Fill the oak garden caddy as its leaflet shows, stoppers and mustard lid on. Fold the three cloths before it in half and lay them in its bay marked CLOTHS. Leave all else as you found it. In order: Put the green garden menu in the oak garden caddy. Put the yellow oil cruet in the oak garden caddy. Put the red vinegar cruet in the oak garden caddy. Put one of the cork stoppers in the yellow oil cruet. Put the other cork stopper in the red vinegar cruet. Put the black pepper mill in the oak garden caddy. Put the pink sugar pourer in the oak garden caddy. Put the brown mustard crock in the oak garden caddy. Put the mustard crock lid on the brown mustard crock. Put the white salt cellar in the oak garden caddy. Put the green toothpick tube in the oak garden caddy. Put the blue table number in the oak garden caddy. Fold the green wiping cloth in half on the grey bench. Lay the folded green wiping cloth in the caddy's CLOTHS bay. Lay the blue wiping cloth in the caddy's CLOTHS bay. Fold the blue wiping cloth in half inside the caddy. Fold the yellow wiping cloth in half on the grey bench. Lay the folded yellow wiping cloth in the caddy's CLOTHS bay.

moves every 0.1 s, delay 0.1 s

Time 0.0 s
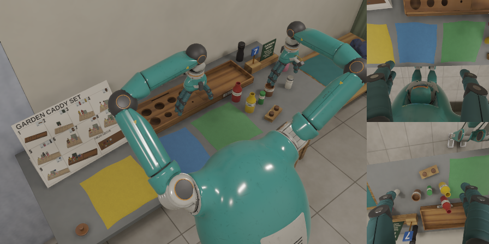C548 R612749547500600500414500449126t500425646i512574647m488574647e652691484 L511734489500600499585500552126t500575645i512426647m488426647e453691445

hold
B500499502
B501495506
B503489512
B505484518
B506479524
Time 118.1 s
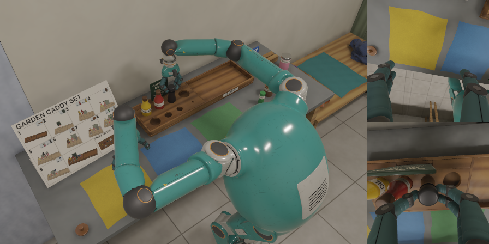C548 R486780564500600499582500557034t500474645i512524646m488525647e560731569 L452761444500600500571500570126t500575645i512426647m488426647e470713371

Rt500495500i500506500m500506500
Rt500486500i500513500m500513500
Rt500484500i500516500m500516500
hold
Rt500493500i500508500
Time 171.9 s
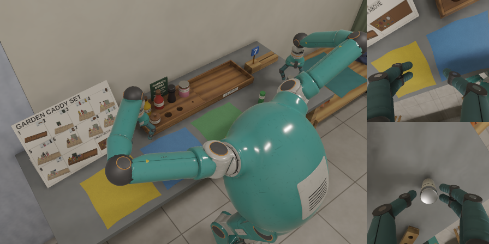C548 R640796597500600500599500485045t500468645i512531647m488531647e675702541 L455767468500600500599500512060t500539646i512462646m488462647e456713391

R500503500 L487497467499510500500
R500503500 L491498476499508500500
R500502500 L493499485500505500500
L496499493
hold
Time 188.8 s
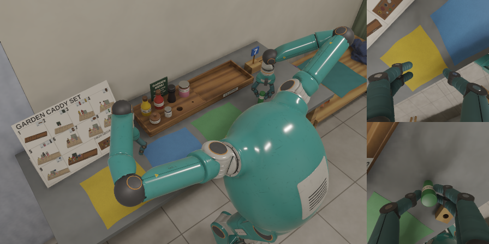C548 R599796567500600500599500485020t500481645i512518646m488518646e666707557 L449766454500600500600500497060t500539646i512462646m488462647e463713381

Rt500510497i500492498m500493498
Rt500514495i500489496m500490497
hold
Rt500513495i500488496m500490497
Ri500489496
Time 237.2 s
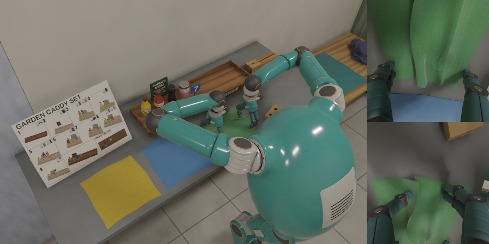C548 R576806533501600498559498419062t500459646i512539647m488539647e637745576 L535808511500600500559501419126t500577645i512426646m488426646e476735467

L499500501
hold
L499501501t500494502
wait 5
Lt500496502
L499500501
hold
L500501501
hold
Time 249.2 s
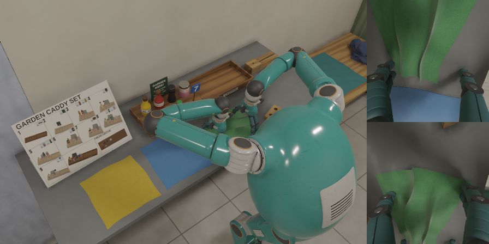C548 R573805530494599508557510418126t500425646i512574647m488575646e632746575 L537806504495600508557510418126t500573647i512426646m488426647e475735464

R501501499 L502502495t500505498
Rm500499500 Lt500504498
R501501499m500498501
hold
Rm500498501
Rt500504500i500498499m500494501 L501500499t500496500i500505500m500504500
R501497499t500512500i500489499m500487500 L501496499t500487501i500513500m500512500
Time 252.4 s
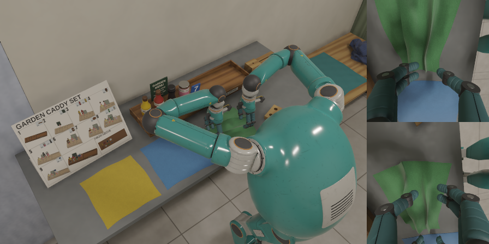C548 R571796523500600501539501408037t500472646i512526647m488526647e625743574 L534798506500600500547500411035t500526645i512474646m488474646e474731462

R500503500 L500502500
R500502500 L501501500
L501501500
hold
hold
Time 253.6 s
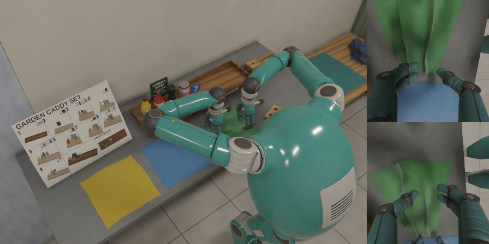C548 R571799523500600501538501408038t500472646i512527647m488527647e624744574 L534800507500600500547500412036t500527645i512474647m488474646e475732462

R500506501 L500506501
R499505501 L500505501500499500500
R499505501 L500505501e501499502
R500506500 L500505501500499500500
R500506500499500499500e500500500 L500505501
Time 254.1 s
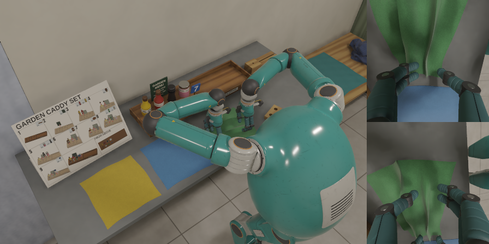C548 R570802523500600500538501408038t500472646i512527647m488527647e625747574 L534803507500600500548500412036t500527645i512474647m488474646e475733463

R499505501 L500505501500499500500
R499505501 L500506501
R500506500 L501505501
R500505500 L501504500
L500503500
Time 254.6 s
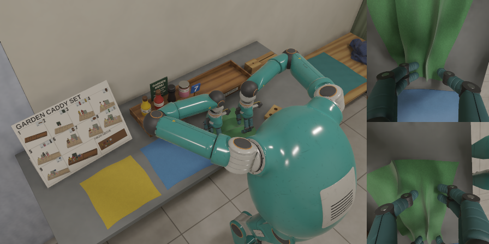C548 R570805523500600500538500408038t500472646i512527647m488527647e625747574 L535806508500600500549500413036t500527645i512474646m488474646e475735464

R499501500
hold
hold
hold
Rt500505500i500495500m500495500 L500500500500499500500t500495500i500505500m500504500
hold
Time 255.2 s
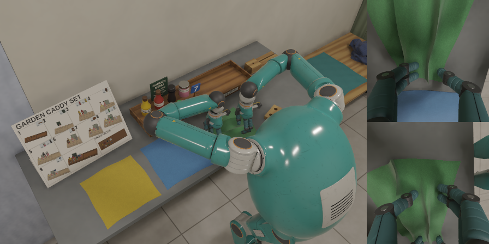C548 R570806523500600500538500408038t500472646i512527647m488527647e625748574 L535806508500600500549500413036t500527645i512474646m488474646e475735464

Rt500505500i500495500m500495500 Li500505500m500504500
Rt500505500i500495500m500495500 Lt500496500i500505500m500504500
Rt500505500i500495500m500495500 Lt500496500i500505500m500504500
Rt500505500i500495500m500495500 Lt500496500i500505500m500504500
Rt500505500i500495500m500495500 Lt500496500i500505500m500504500
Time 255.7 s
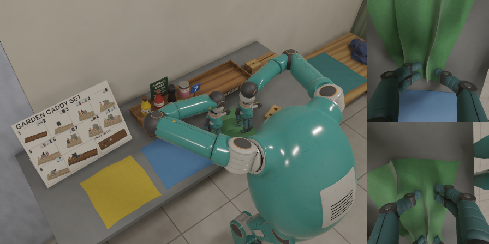C548 R570806523500600500538500408022t500480646i512519647m488519647e625748574 L535806508500600500550500413022t500520645i512482647m488480646e475735464

Rt500505500i500495500m500495500 Lt500496500i500505500m500504500
Rt500505500i500495500m500495500 Lt500496500i500505500m500504500
Rt500505500i500495500m500495500 Lt500496500i500505500m500504500
Rt500505500i500495500m500495500 Lt500496500i500505500m500504500
Rt500505500i500495500m500495500 Lt500496500i500505500m500504500
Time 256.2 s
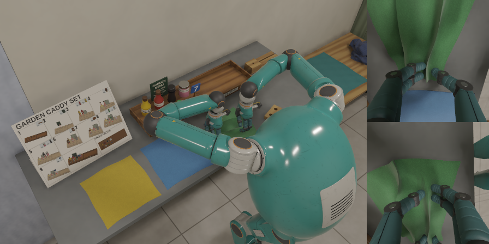C548 R570806523500600500538500408008t500487646i512512647m488512647e625748574 L535806508500600500550500413010t500514645i512489647m488486646e475735464

Rt500505500i500495500m500495500 Lt500496500i500505500m500504500
Rt500506500i500495500m500495500 Lt500496500i500505500m500504500
Rt500506500i500494500m500494500 Lt500496500i500505500m500504500
Rt500507499i500494499m500493499 Lt500496500i500506500m500504500
Rt500502499i500493499m500492499 Lt500495500m500505500
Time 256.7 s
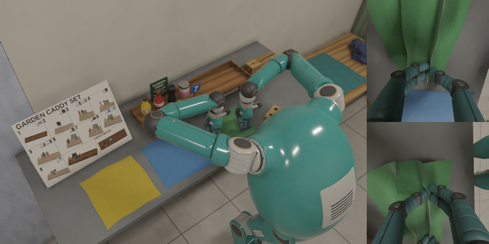C548 R570806523500600500538500408000t500492647i512507648m488508648e625747574 L535806508500600500550500413000t500510646i512494647m488491646e475735464

Rt500507497i500495498m500494498 Lt500494500m500505500
Rt500519490i500486493m500485493 Lt500498499i500505498m500506500
Rt500530482i500479488m500478487 Li500505498m500507499
Rt500534477i500475485m500474484 Lt500496498m500506499
Rt500533478 Lt500485494i500512495m500509496
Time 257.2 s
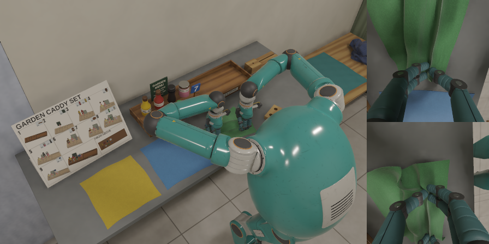C548 R570806523500600500538500408000t500493646i512505647m488505647e625747574 L535806508500600500550500413000t500511647i512495648m488494648e475735464

Rm500475485 Lt500474486i500520489m500517490
Lt500465477i500528483m500525484
Lt500467478
Lt500468479i500527484m500523486
Lm500522487
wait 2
R501500500500499500500 L501500499
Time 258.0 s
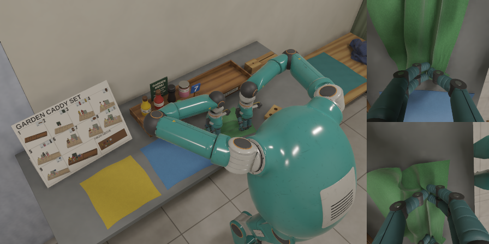C548 R570806523500600500538500408000t500493646i512505647m488505647e625747574 L535806508500600500550500413000t500507646i512496648m488497646e475735464

hold
R501500500500499500500 L502499497500499500500
R501500499500498500500 L503498495500498500500
R501499499500497500500 L505498494500498500500
R501498499500497500500 L505498493500498500500
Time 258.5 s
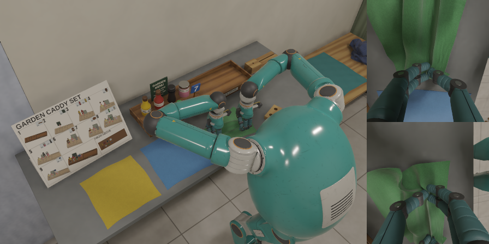C548 R570806523500600500541500409000t500494646i512505647m488505647e625747574 L536806506500600500552500414000t500507646i512496648m488497646e475735464

R502497499500496501500 L506498492500497500500
R502497499500495501500 L505497492500497500500
R502498498500495500500 L506497493500497500500
R502498498500496500500 L506498493499497500500
R502498499500496500500 L506498492499497500500
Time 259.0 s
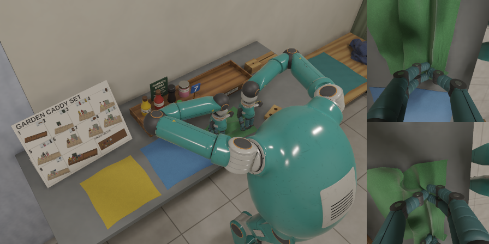C548 R571804522500600500548500413000t500494646i512505647m488505647e625747574 L539804502500600500556500417000t500507646i512496648m488497646e475734464

R501498499500496500500 L505498493500497500500
R501498499500497500500 L504498494
R501498499500498500500 L504499494500498500500
L503499496
R500500500500499500500 L502499498
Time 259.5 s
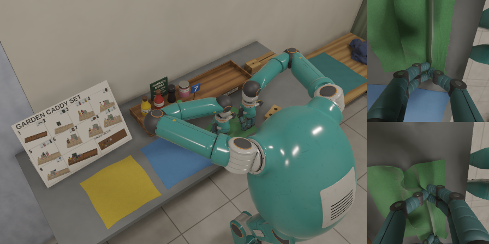C548 R572803522500600500552500415000t500494646i512505647m488505647e625746574 L541804499500600500559500420000t500507646i512496648m488497646e476734465

R500500500
L500500499
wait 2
R499497501 L499498501
R499493502 L499494502
R498487503501499500500 L497487504
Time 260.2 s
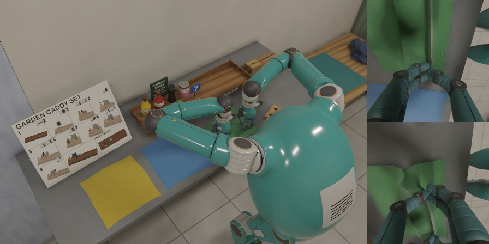C548 R572802522500600500553500415000t500494646i512505647m488505647e625745574 L541803499500600500559500420000t500507646i512496648m488497646e476733465

R497482505 L496482506
R496477507500499500500 L495477509500501500500
R495474509500498500500 L494474510
R494473510 L493473511500501500500e499482495
R494473511 L492474512500501499500e501484496
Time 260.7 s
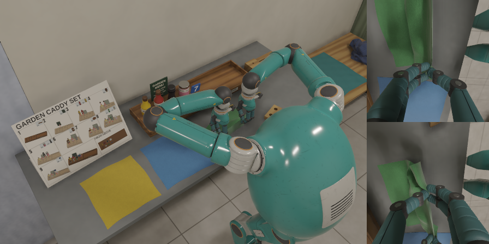C548 R570791525500600500555500417000t500494646i512505647m488505647e626737575 L539791503500600500558500419000t500507646i512496648m488497646e476726463

R493473513500499500500 L492474514e501486497
R491475514500498500500 L490476515500501500500e501489498
R489477516 L489477516e502488499
R488479517m500476486 L488479518
R488480519501500500500 L487480519
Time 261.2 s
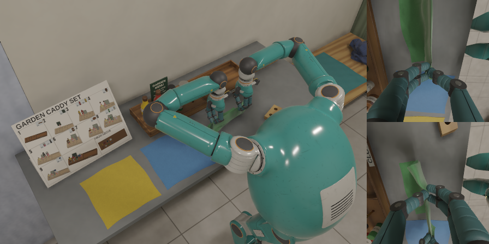C548 R565777533500600500557500418000t500494646i512505647m488505647e626730574 L534778511500600500557500418000t500507646i512496648m488497646e476719462

R487482520 L487482520
R486483521 L486484521
R485484522 L486485522
R485485522e495488497 L486485522
R486485522e497481496 L486484522
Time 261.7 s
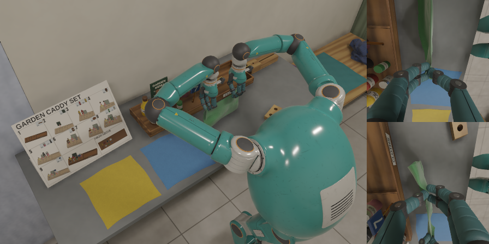C548 R558768544500600500557500418000t500494646i512505647m488505647e624725573 L526769522501600500557499418000t500507646i512496648m488497646e478717465

R486485522e497482496 L485484521
R486485522 L486485521
R487488519 L488488519
R489489516 L489488516
R492493511 L492492511
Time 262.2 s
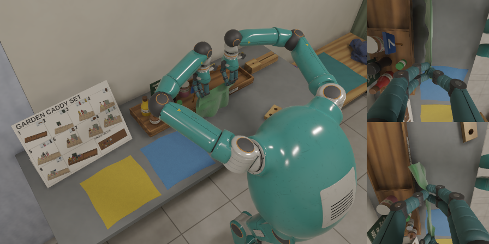C548 R550760555500600500557500418000t500494646i512505647m488505647e621719571 L519761533501600499557499418000t500507646i512496648m488497646e482715470

R496496506e496491497 L495495506
R498498503 L498498503
hold
hold
hold
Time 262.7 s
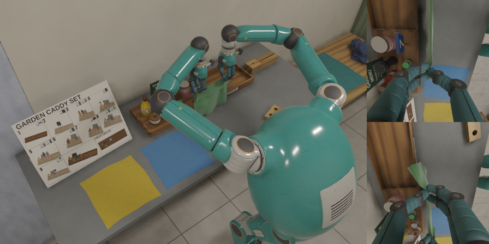C548 R549758557500600500557500418000t500494646i512505647m488505647e620717571 L517759535500600500557500418000t500507646i512496648m488497646e482715471

hold
hold
hold
hold
hold
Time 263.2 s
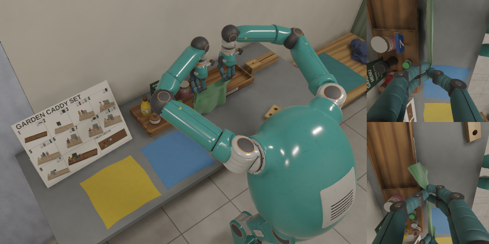C548 R549758557499600500557501418000t500494646i512505647m488505647e620717571 L517759535500600500557500418000t500507646i512496648m488497646e482715471

R501501498 L501502498
R503503496 L503504496
R505506493 L505506493
R507509491 L506509490
R509513488500500499500 L508512488
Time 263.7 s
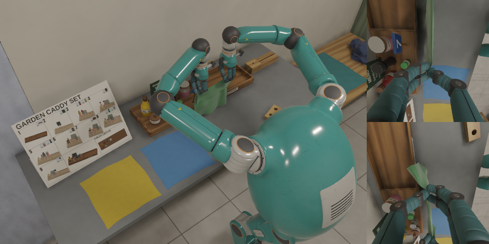C548 R550760556499600500557501418000t500494646i512505647m488505647e621717571 L518761534500600500557500418000t500507646i512496648m488497646e482715470

R510514486 L510515486
R511515485 L510515485e495501492
R511515485499500500500 L510515485500500500500e495502492
R511516485 L510515485
R510515485 L510516485
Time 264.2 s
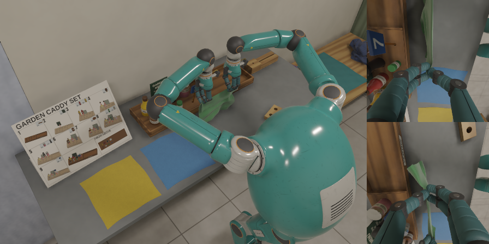C548 R556768547500600500557500418000t500494646i512505647m488505647e625721573 L524769526500600500557500418000t500507646i512496648m488497646e479717466

R510517485 L510518485
R510515486 L510516485
R511516485 L510515485
R511516485 L510516485
R510515485 L509516486
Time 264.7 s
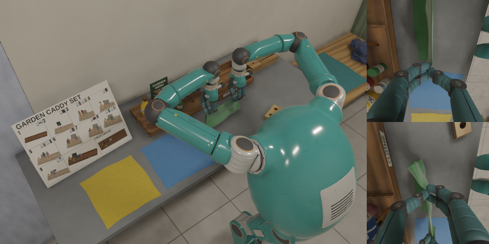C548 R561777539500600500557500418000t500494646i512505647m488505647e627725574 L529778517500600500557500418000t500507646i512496648m488497646e477721464

R510516485 L509516486
R510516485 L510516485
R510516485 L510516485
R510515485 L510516485e499505500
R510515486 L510516486e500504501
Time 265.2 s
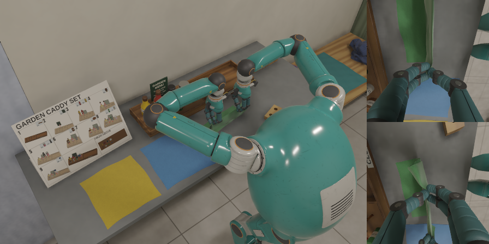C548 R567786531500600500557500418000t500494646i512505647m488505647e627729575 L535786510500600500557500418000t500507646i512496648m488497646e476725463

R509514488 L509514487
R508511489 L507511490
R506508492 L505508492
R503505496 L503505495
R501502498
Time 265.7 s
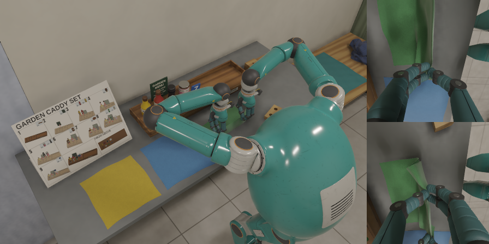C548 R570791526500600500557500418000t500494646i512505647m488505647e627732575 L539792504500600500557500418000t500507646i512496648m488497646e476727464

hold
R500500500
hold
B499500500
B491500500
B477500500
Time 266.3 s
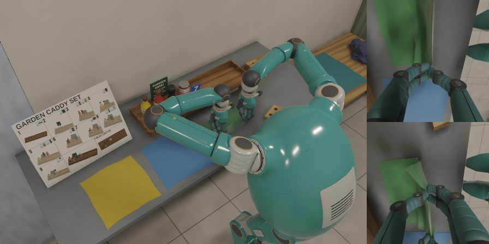C548 R571792525501600500557500418000t500494646i512505647m488505647e627733574 L539793503500600500557500418000t500507646i512496648m488497646e476727463

B467500500
B469500500
B481500500
hold
hold
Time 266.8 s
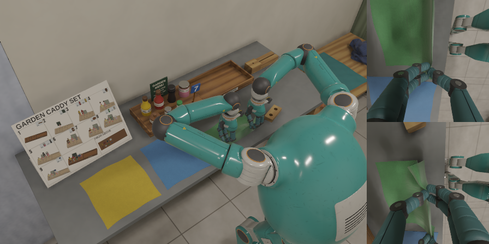C548 R579792514500600501557500418000t500494646i512505647m488505647e634733564 L547793492500600500557500418000t500507646i512496648m488497646e483727453

hold
hold
hold
hold
hold
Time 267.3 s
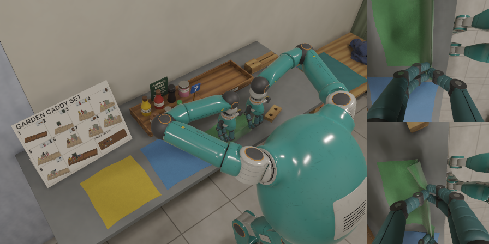C548 R578792515500600500557500418000t500494646i512505647m488505647e634733564 L546793493500600500557500418000t500507646i512496648m488497646e483727453

hold
hold
hold
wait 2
R500501500 L500501500
R499502501 L499502501
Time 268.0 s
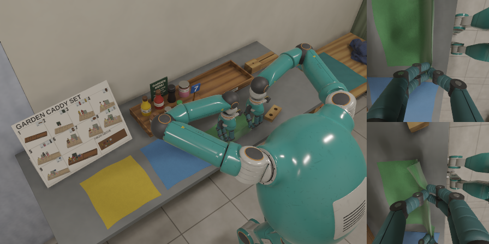C548 R578792515500600500557500418000t500494646i512505647m488505647e634733564 L546793493500600500557500418000t500507646i512496648m488497646e483728453

R498505503 L498505502
R498507504 L497507503
R497509505 L497509505
R497509505 L496509506
R496510506 L496510506
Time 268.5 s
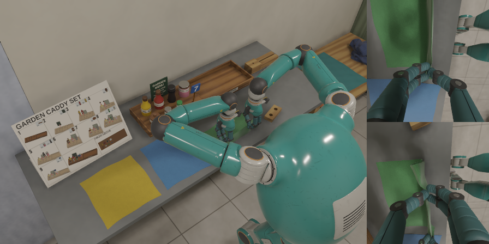C548 R577795517501600500557500418000t500494646i512505647m488505647e634735564 L545796495500600500557500418000t500507646i512496648m488497646e483730454

R496510506 L496510506
R497509505 L496509505
R497507504 L497507504
R498505503 L498505503
R499503502 L498503502
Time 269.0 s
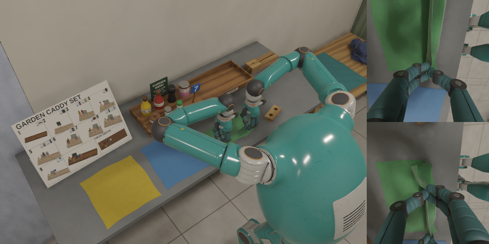C548 R575800520500600500557500418000t500494646i512505647m488505647e634738564 L543801498500600500557500418000t500507646i512496648m488497646e483733454

hold
hold
hold
R500501500 L501500499
R501502499500502500500 L502501498
R503504496499505500500 L503503496
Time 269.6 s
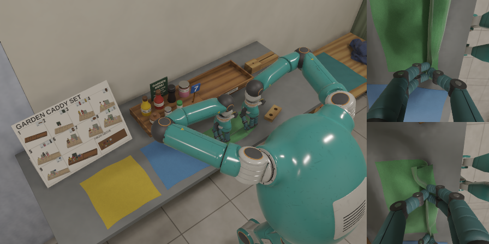C548 R575801520500600500556500417000t500494646i512505647m488505647e634738564 L543802498500600500557500418000t500507646i512496648m488497646e483733454

R504505494499507500500 L504505494
R505506493500508501500 L505506493
R507506492500508501500 L505506491
R508504491500508500500 L506505490
R508503490500508499500 L507505488
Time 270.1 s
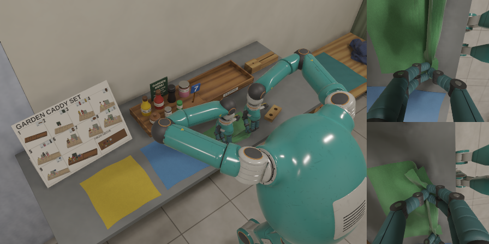C548 R577803517499600500546500411000t500494646i512505647m488505647e635740564 L545803495500600501557500418000t500506645i512496648m488497646e483734454

R508503489500507499500 L507506488
R508503490500507500500 L506505489
R508503491500507500500 L506504489
R508502490500507499500 L506503488
R507502491500506499500 L506503489
